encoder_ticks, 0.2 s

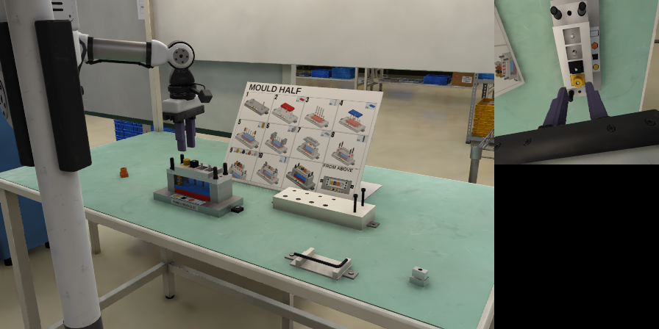R joints -61 100 93 114 83 83 43, 692 30 145, 1 0 -100, -100 9 -1, 28. Torso joints 663. Base. Camera -283 -599 452, 86 41 -30, 42 -91 -2
1354,3184,3101,3346,2987,2992,2532,28,663,0,0,2048

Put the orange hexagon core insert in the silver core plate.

1304,3187,3104,3286,2974,3000,2523,37,663,0,0,2048
